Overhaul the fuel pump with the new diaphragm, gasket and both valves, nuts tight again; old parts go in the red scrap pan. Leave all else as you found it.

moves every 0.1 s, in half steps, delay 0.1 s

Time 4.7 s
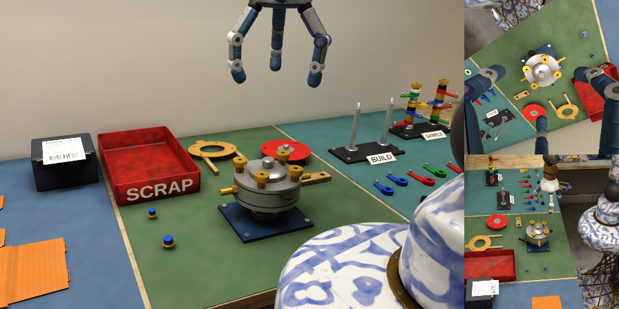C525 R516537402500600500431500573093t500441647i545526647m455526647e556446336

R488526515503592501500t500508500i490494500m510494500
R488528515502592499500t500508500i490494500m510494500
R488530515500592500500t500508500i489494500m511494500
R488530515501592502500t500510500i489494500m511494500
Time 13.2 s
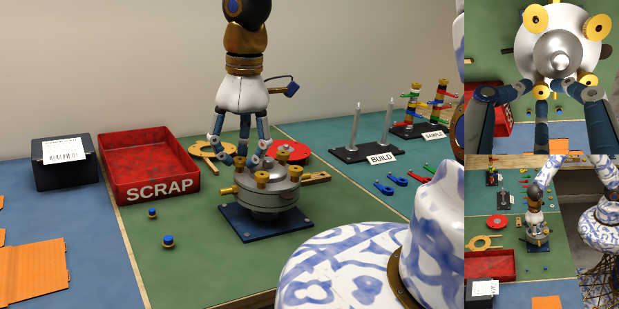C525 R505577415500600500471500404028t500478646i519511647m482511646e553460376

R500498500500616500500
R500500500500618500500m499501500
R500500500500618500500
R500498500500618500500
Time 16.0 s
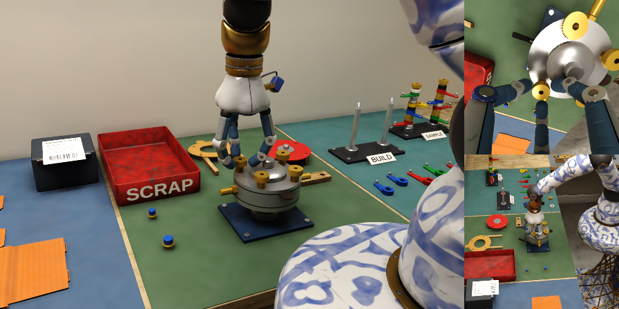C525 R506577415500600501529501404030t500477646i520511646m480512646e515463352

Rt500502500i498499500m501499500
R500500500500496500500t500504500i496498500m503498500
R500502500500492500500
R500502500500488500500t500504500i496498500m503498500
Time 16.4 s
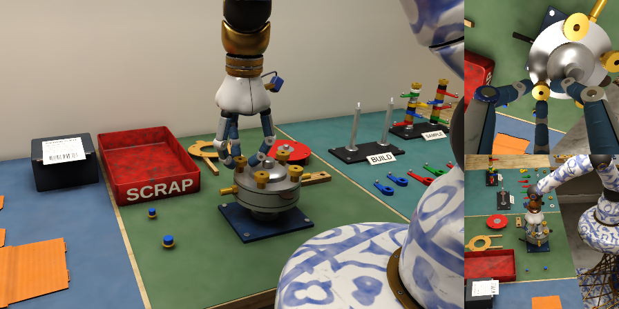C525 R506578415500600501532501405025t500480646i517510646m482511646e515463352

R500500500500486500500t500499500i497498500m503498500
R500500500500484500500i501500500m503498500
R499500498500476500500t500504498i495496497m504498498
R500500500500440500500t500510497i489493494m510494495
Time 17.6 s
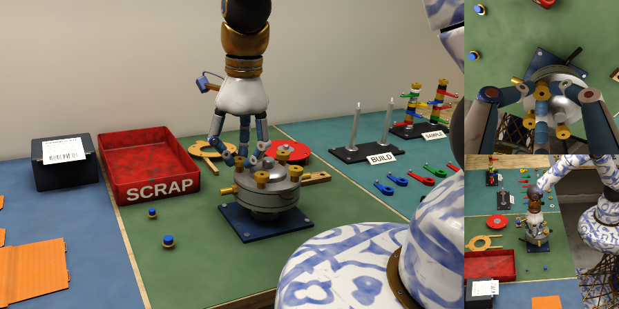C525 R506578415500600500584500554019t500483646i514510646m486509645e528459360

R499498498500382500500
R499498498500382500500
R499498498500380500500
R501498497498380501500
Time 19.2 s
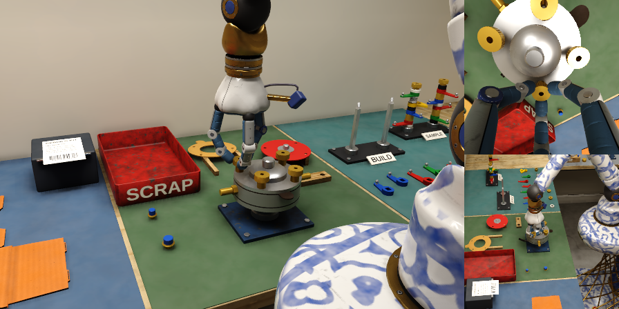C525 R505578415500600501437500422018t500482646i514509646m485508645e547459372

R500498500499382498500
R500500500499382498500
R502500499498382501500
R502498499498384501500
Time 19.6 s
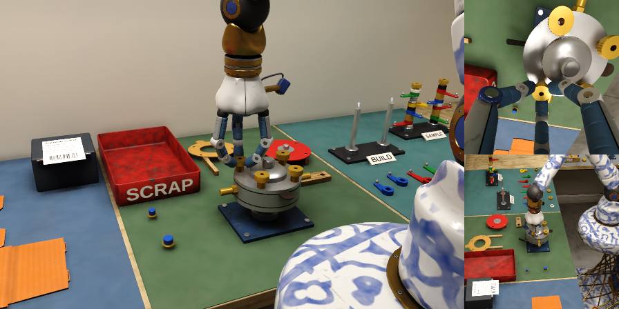C525 R505578415500600500532500405018t500482646i514509646m486508645e554461377

R500500500500390500500t500514493m517493491e539518527
R500500500500432500500
R500498500500476500500
R500500500500496500500
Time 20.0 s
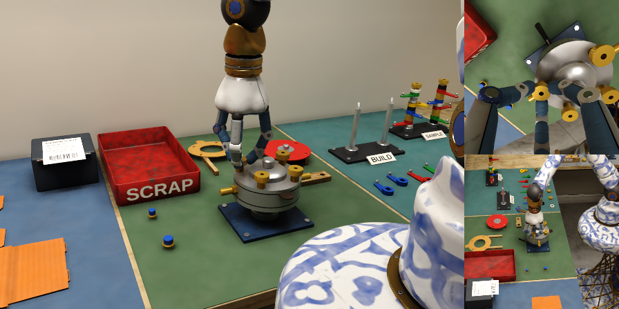C525 R505578415500600500575500434018t500482646i515509646m486509645e559464381

Rt500509496i489491493m511496495
hold
Rt500507497i491493495m508497496
R500498500500506500500t500502499i497498499m503499499
R502498499500514500500t500499500i499500500m499500500
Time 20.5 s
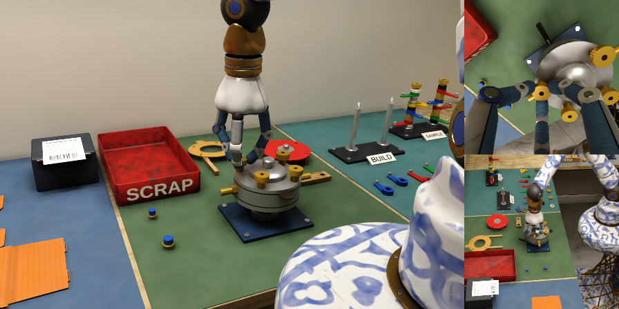C525 R505578415500600500575500434019t500482646i515509646m486509646e559464381

R502498499501528502500t500499500i501501500m499500500
R500498500500544500500t500499500i501501500m499501500
R499498498500574500500t500498499i502501499m498501499
R499498498500602500500i502501499
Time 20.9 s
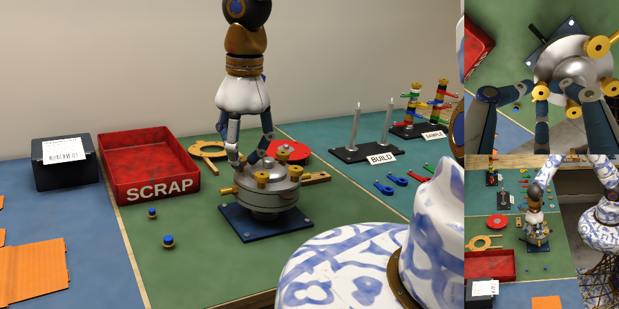C525 R505578415500600500554500416024t500479646i517510647m484510646e557462378

R500498500500616500500i501501500
R500498500500618500500
R500500500500616500500t500500501i502501501m499501501
R500500500500618500500t500499501m498501501
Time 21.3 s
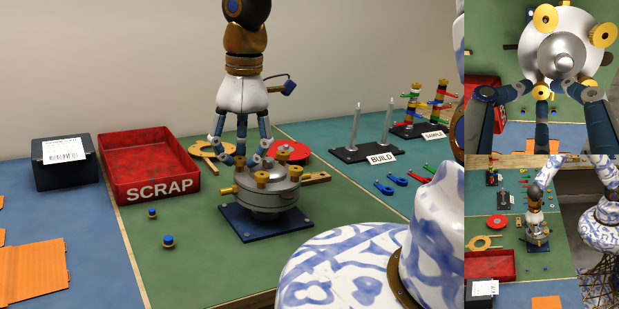C525 R505577415500600500483500402027t500478645i518511646m483511645e552460375

R500500500500618500500
R500498500500618500500i501500500
R500498500500616500500m499500501
R500500500500616500500
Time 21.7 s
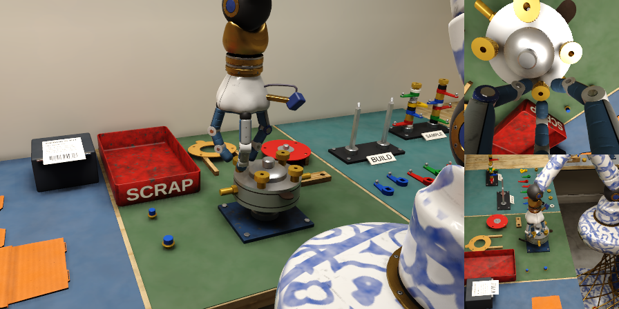C525 R505577415499600500408500461029t500477646i520512647m481512646e545458370

R500500500500618500500t500499500m499500500
R500500500499616498500
R500500500499616498500
R500500500500616500500
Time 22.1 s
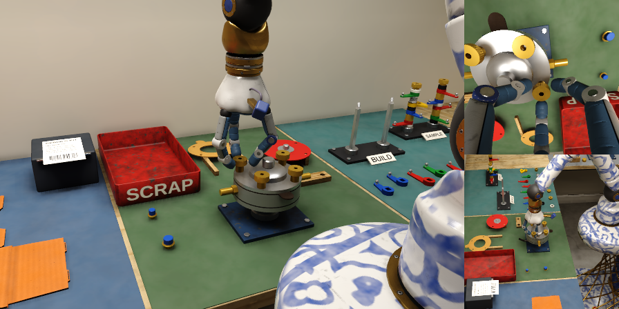C525 R505577415500600500407500536030t500477646i520512647m480512646e541458368

R500498500500618500500
R500498500500618500500
R500500500500618500500
R502500499500616500500
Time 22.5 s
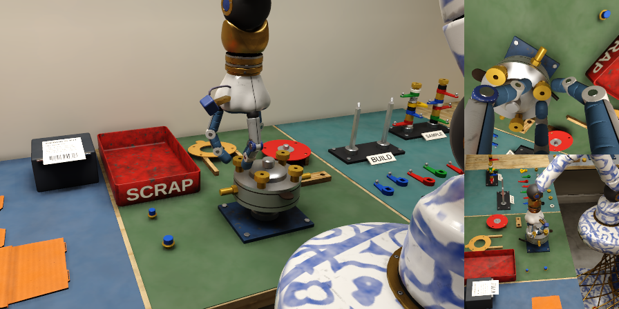C525 R505577415500600500480500598031t500476646i520512647m480512646e535458364

R502500499500616500500
R500500500502618499500
R500500500502616499500
R500500500500616500500
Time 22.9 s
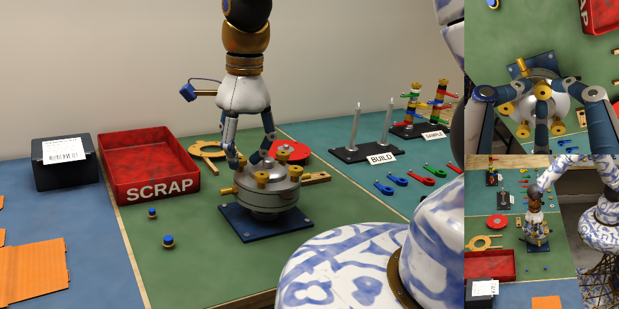C525 R506577415500600501562499578031t500476646i520512647m480512646e530458361

R500500500500616500500
R500500500500618500500
R500500500500618500500
R500498500500616500500
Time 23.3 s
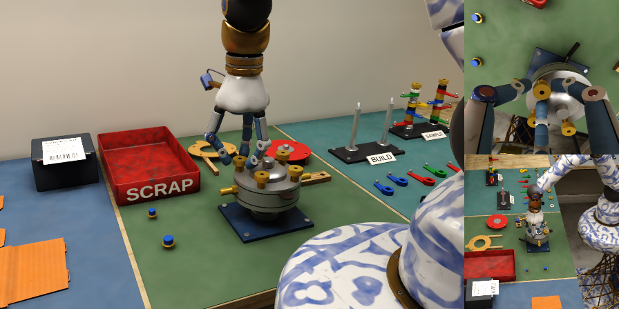C525 R506577415500600500600500502031t500476646i520512647m480512646e525459358

R500498500500616500500
R500500500500618500500
R500502500499618498500
R500502500499608498500e457518478
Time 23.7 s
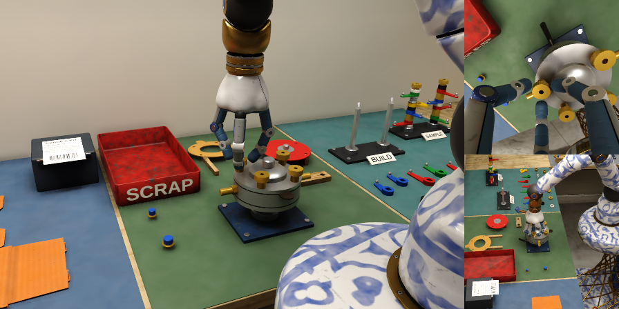C525 R506577415500600501565501424031t500476646i520512647m480512646e519461354

R500502500500568500500
R499500498500524500500
hold
hold
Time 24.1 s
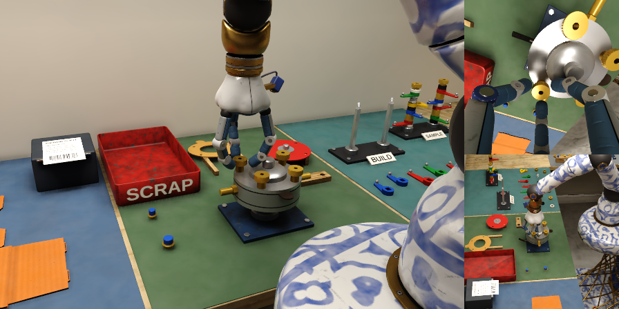C525 R506577415500600500528500404031t500476646i520511647m480512646e515463352

R500502500502494499500t500502500i497499500m502499500e491504497
R501504502502492499500t500504500i495497500m504498500e488506496
R500502500500488500500t500504500e491506497
R500500500500486500500t500504500i496497500m504498500
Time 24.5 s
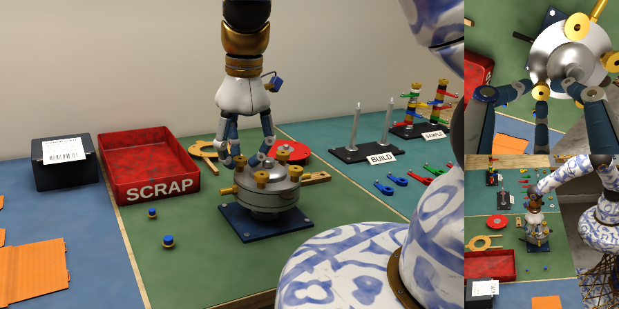C525 R506578415500600501531501405027t500478646i518511647m481511646e514464351

R500500500500484500500i499499499m502499500
R500500500500476500500t500504499i493496497m505497498
R500500500500440500500t500507496i490494494m508495495
R500500500500402500500t500510495i486491492m512493493
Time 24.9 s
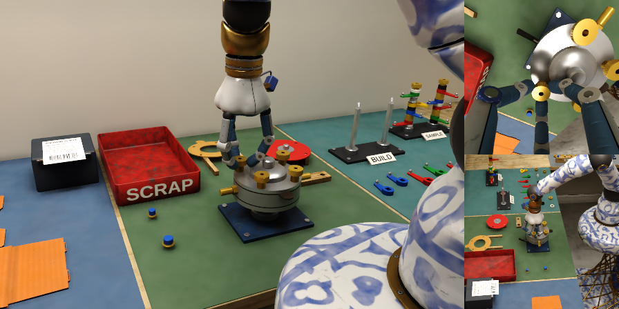C525 R506578415500600501544501410021t500481647i516510647m484509646e514464352

R500498500500386500500t500510495m512493493
R500498500500382500500t500511495i485490491m513493493
R499498498498380501500t500512494i484489490m515492492
R499498498498382501500t500513494i483488489m516492491
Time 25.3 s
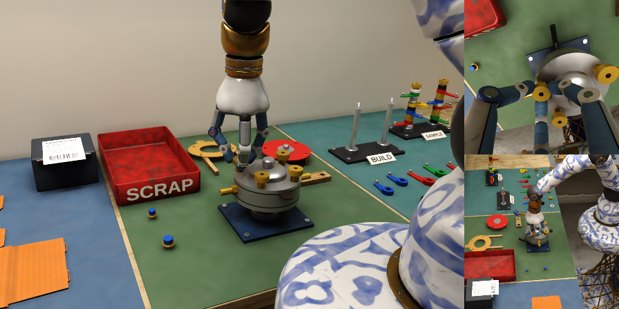C525 R506578415501600501595500469019t500482646i514509646m485508645e520461355

R499498498500382500500
R499498498500382500500
R499498498498382501500
R501496497498382501500
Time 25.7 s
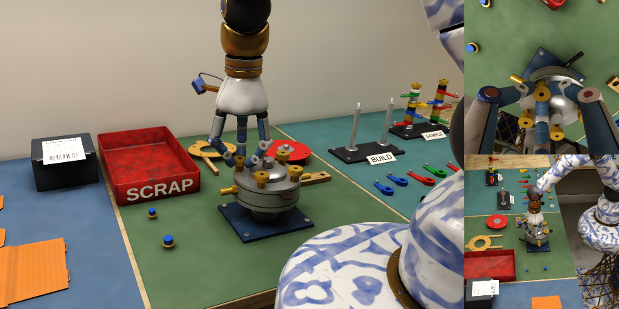C525 R506578415501600501577499563019t500483645i515509646m486509645e528459360

R501498497500382500500
R501498497500380500500
R501498497498380501500
R501498497498382501500
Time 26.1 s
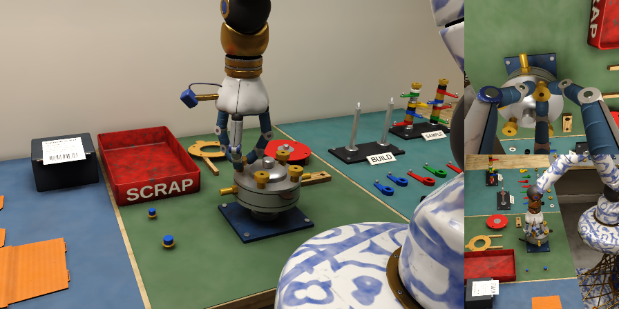C525 R506578415500600501510499599019t500483645i514509646m485509645e532458362

R501498497500382500500
R501498497500382500500
R501498497499382498500
R501498497499382498500
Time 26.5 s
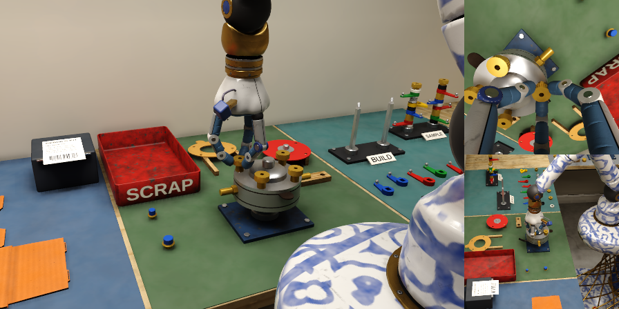C525 R505578415500600501422499562019t500483645i514509646m485509645e538458366

R501498497500382500500
R501498497498382501500
R502498499500382500500
R502498499500382500500
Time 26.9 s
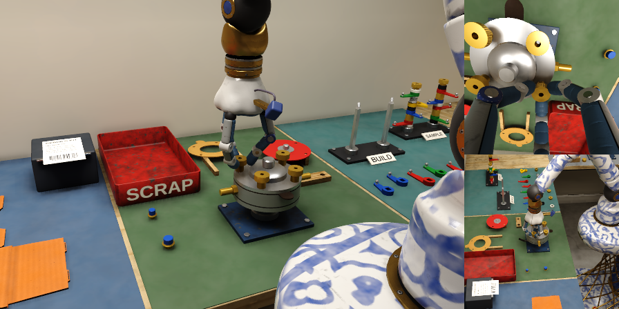C525 R505578415500600501401500489019t500482646i514509646m485508645e542458369

R502498499499382498500
R502498499499382498500
R502498499500380500500
R502498499498382501500
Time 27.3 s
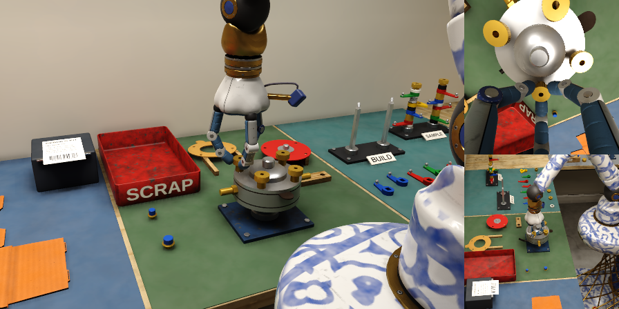C525 R505578415500600500455500410019t500482646i514509646m485508645e548459373

R500498500498382501500
R500498500500382500500
R499498498501380502500
R499498498500390500500i484487490m517493491e544518531
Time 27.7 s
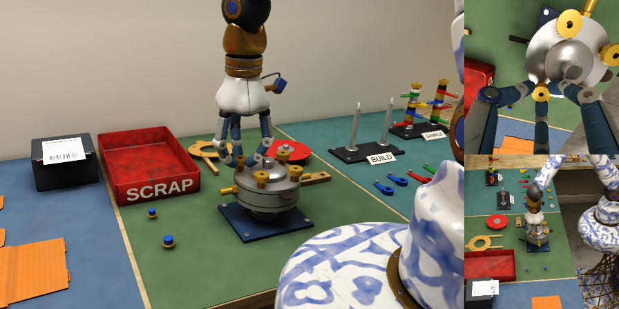C525 R505578415500600500542500409019t500482646i514509646m485508645e555461377

R500498500500432500500
R500498500
hold
R500498500500500500500t500509496i488492493m509495495
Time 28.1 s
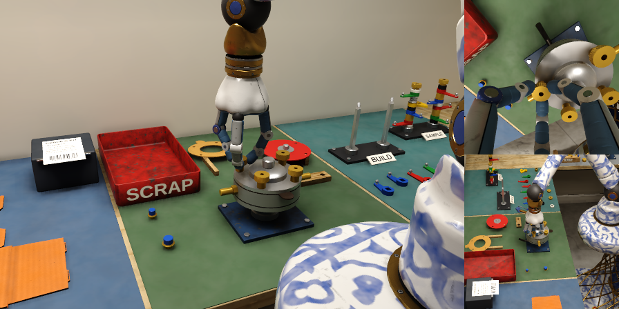C525 R505578415500600500575500434019t500482646i515508646m486509645e559463381

Ri487492493
Rt500507497i490494495m507496497
R500498500498506501500t500502499i497498499m503498499
R500496500498514501500t500499500i501500500m500501500
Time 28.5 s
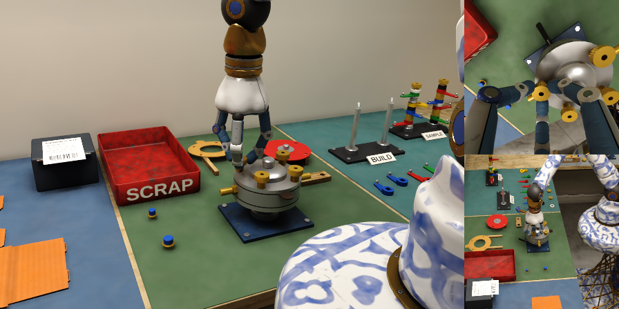C525 R505578415500600500575500434019t500482646i515508646m486509645e559463381

R500498500500528500500t500499500m499500500
R500498500500546500500t500498500i501501500m499501500
R501498497500574500500i501501499m498500499
R502498499500602500500t500498499i501501499m498501499
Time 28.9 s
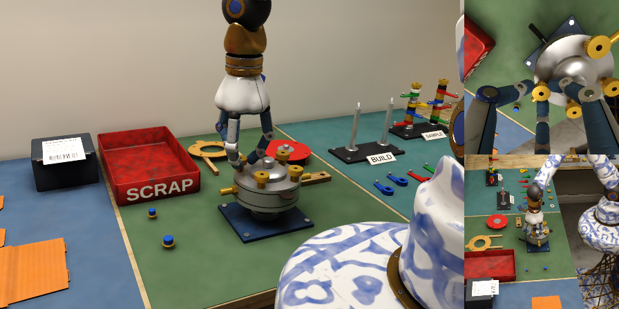C525 R505578415499600500554500416024t500479646i518509647m484511646e557462378

R500498500500616500500t500499500
R498498501500616500500
R500500500500616500500i502502501m499500501
R500500500499616498500t500499500m498500501
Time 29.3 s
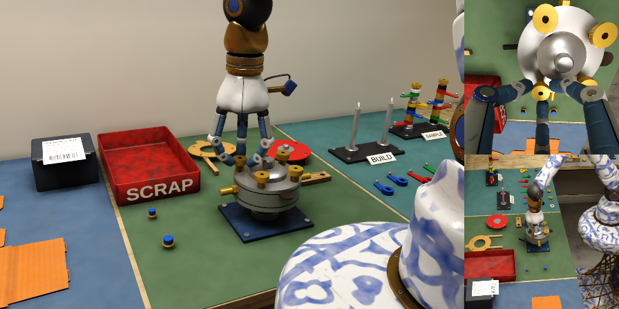C525 R505577415499600500472500404027t500478646i519509646m483512645e551459374

R500498500499616498500m498500501
R500498500502618499500i501501500m498500501
R500500500502618499500
R500500500500616500500
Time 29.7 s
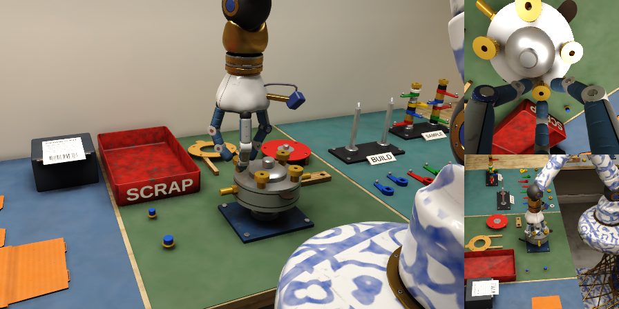C525 R506577415500600501408500460030t500477646i520511647m481512646e545458370

R500500500500618500500
R500500500500618500500
R500498500500618500500
R500498500500616500500
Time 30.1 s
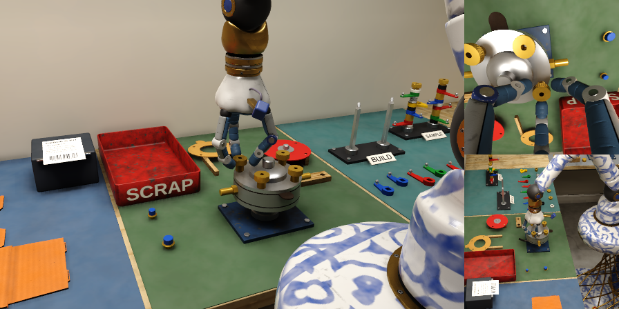C525 R505577415500600501411500546030t500477646i520511647m480512647e540458367

R500500500500616500500
R500500500500616500500
R502500499500618500500
R502500499500618500500
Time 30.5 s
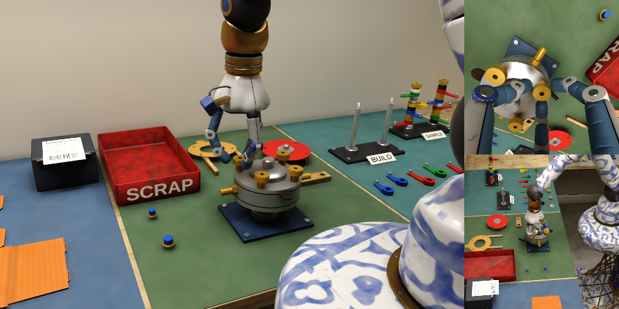C525 R506577415500600500479500598030t500477646i520511647m480512647e535458364

R500500500500616500500
R500500500500618500500
R500500500500618500500
R500498500500618500500
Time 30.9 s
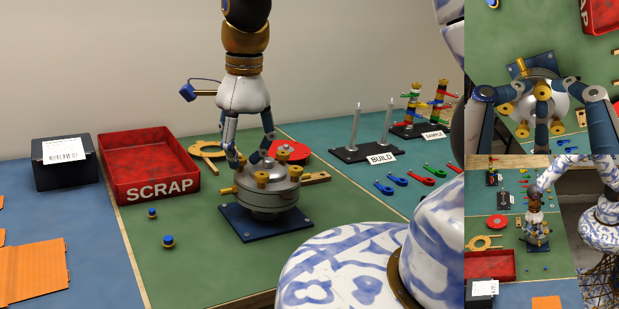C525 R506577415500600500553500585030t500477646i520511647m480512647e531458362

R500498500500616500500
R500500500502616499500
R500500500502616499500
R499500498500616500500
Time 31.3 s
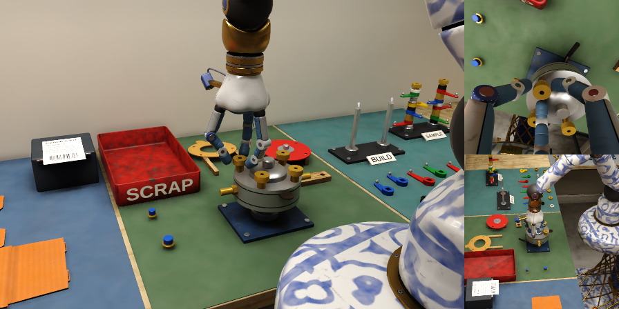C525 R506577415500600501600500502030t500477646i520511647m480512647e525459357

R502500499500618500500
R500500500500616500500
R500500500500616500500
R500502500499610498500e457520478
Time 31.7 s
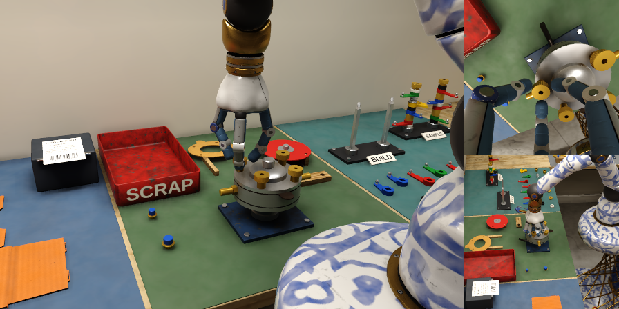C525 R506577415500600501565501424030t500477646i520511647m480512647e519461354

R500502500500568500500
R500500500500524500500
hold
R500500500
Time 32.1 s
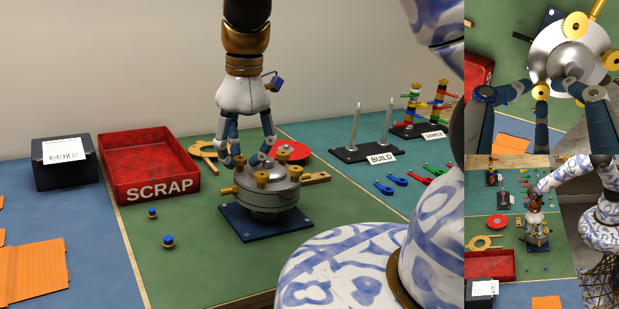C525 R506577415500600501529501404030t500477646i520511646m480512647e515463352

Rt500502501i498499500m502498500
R500502500500496500500t500504501i496498500m504497500
R500502500500492500500i496498500m504497500
R500502500500488500500t500505500i496498500m505498500
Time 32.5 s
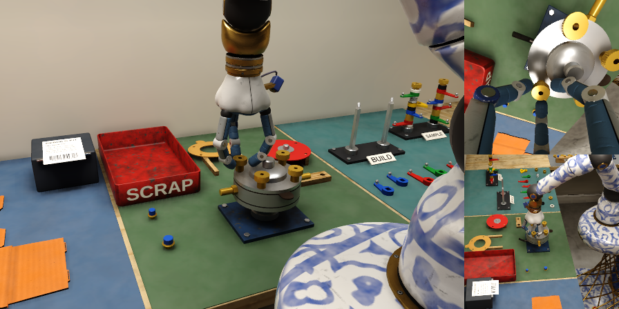C525 R506578415500600501530501405027t500479647i519511647m482510647e515463352

R500500500500486500500t500503499i498499499m502499499
R500500500500484500500t500507497i493496496m508496496
R500500500500476500500t500512494i486492492m514492492
R500500500500440500500t500515492i483489490m518490489
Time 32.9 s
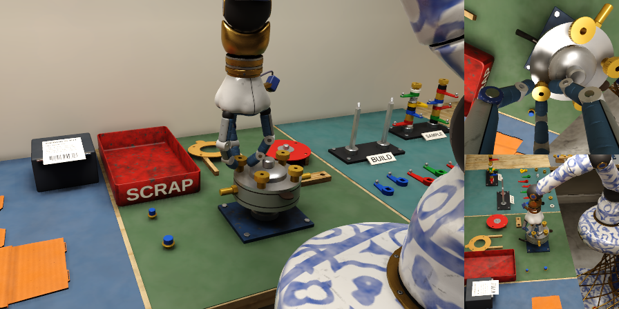C525 R506578415500600501542501409020t500481647i516509646m485508646e516463353

R499498498500402500500
R502498499500386500500
R502498499500382500500
R499498498500382500500
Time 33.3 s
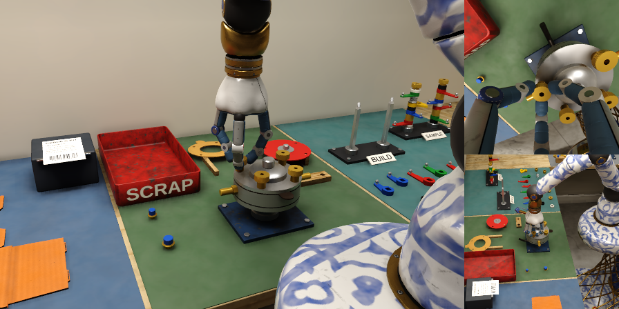C525 R506578415500600501591500459018t500482646i515509645m486508646e522460356

R499498498500382500500
R499498498498382501500
R500498500498380501500
R500498500500382500500
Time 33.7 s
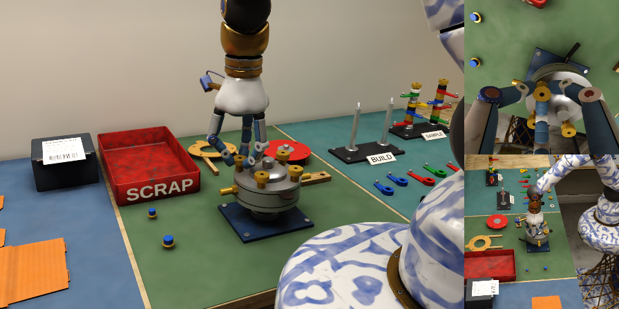C525 R506578415501600500594499535018t500483646i515509646m486509646e526459359

R499498498500382500500
R499498498498382501500
R499498498498382501500
R499498498500380500500
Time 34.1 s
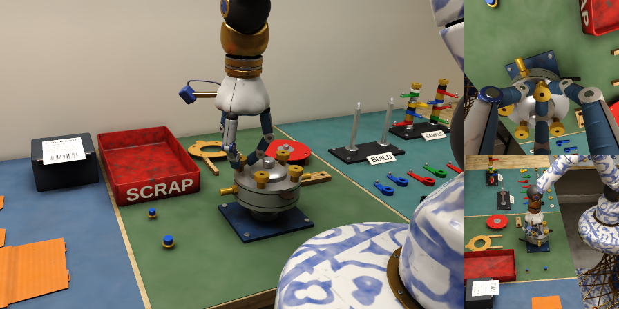C525 R506578415500600500522499598018t500483646i515509646m485509646e533458363

R499498498500380500500
R499498498498382501500
R501498497498382501500
R501498497500382500500
